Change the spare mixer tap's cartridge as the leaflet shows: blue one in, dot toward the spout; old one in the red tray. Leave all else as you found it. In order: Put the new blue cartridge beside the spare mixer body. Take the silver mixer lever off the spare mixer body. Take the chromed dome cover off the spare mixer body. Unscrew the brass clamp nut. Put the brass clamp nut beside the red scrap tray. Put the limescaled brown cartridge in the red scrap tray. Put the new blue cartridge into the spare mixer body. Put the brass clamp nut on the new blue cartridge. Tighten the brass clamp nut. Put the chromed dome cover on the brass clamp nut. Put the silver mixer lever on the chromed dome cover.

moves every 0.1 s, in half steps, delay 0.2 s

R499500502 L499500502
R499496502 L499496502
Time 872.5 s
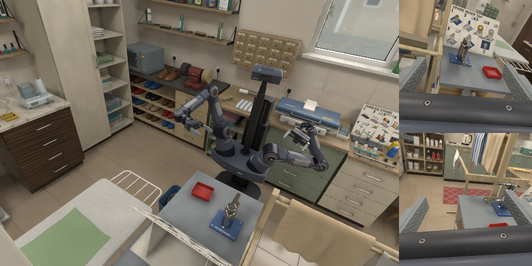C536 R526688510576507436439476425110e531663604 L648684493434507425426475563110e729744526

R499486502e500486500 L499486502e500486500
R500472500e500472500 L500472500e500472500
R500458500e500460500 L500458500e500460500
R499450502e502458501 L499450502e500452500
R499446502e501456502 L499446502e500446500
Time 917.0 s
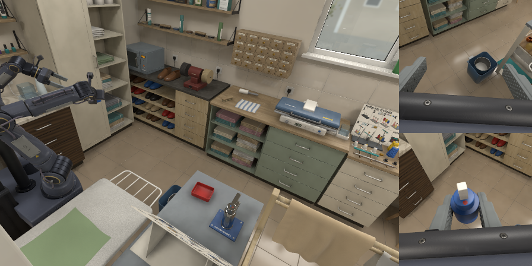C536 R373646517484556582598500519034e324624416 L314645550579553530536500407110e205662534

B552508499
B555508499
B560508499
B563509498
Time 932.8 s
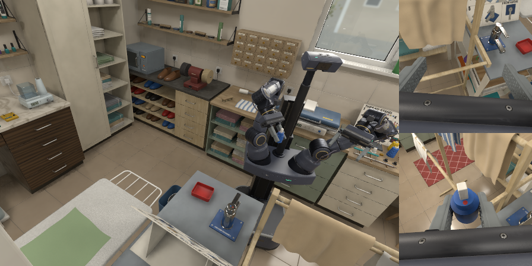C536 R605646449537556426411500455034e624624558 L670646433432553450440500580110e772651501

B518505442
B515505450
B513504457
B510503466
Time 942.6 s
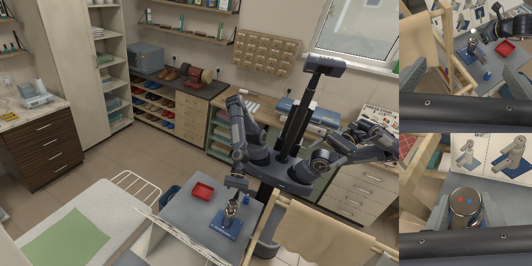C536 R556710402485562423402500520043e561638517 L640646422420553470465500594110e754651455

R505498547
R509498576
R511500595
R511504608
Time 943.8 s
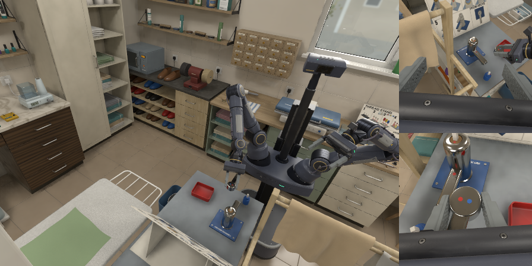C536 R560720437484562423402500520043e560635542 L640646422420553471465500594110e754651455

R503584503
R501562502
R501542502
R501524502
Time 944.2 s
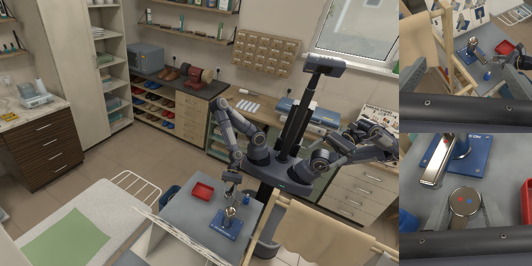C536 R560743439484561422402500521043e540656536 L640646422420553470465500594110e754651455

R501510502
hold
hold
R501500502500500500537
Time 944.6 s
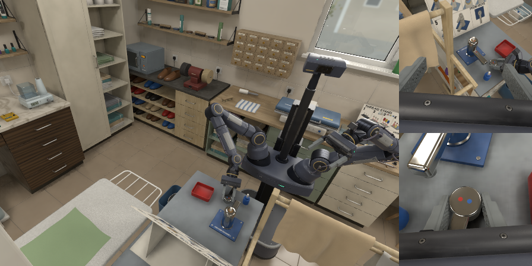C536 R560749439484561422402500521043e535664534 L640646422420553470465500594110e754651455

hold
hold
hold
hold
hold
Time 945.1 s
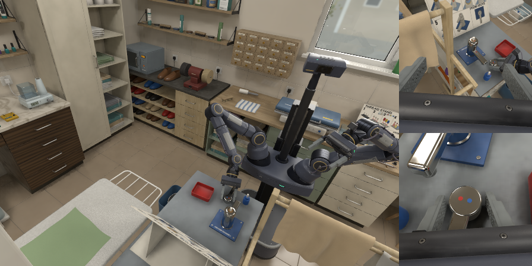C536 R560749439484561423402500521063e535664534 L640646422420553470465500594110e754651455

R499494502
R501478504
R503460509
R508442509500498500500
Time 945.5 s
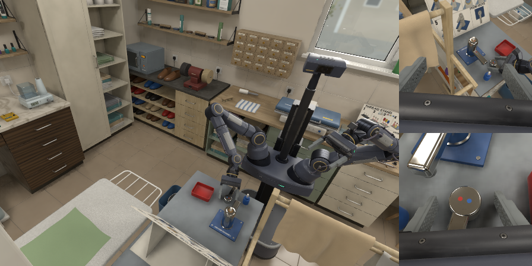C536 R560749439484561423402500521080e535664534 L640646422420553470465500594110e754651455

R510430501501492496500
R518420480502484494500
R524418461502476492500
R522420442502472492500
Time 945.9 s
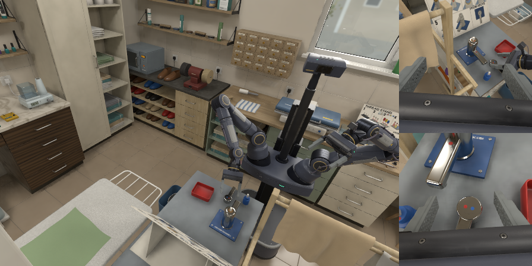C536 R562736440487562422402502517080e544651539 L640646422420553470465500594110e754651455

R510424432500474494500
R493436425499476498500
R479444418498478501500e536482442
R470458418498482506500e510502440
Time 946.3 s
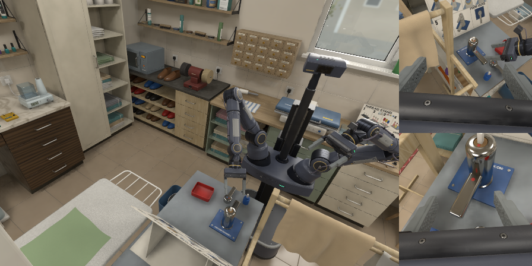C536 R565721427504563422400506499080e559636535 L640646422420553470465500594110e754651455

R466474427498486508500e493514446
R468482440496490507500
R476490461496494505500
R489494482497498503500
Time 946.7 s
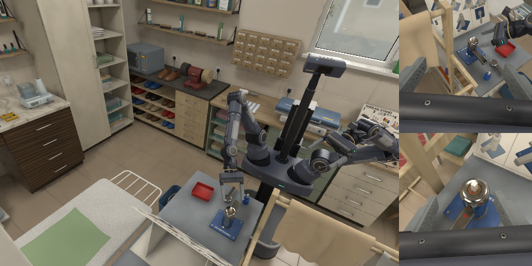C536 R559714412511562423401503488080e563635523 L640646422420553470465500594110e754651455

hold
hold
hold
hold
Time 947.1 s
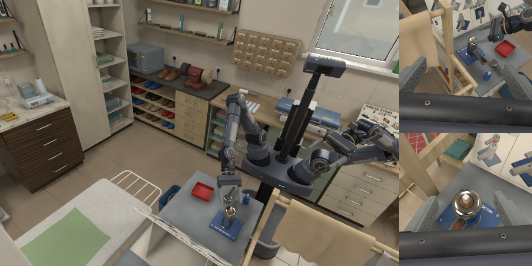C536 R556713407512561422401500485080e562637519 L640646422420553470465500594110e754651455

hold
R500498500
hold
R502498501
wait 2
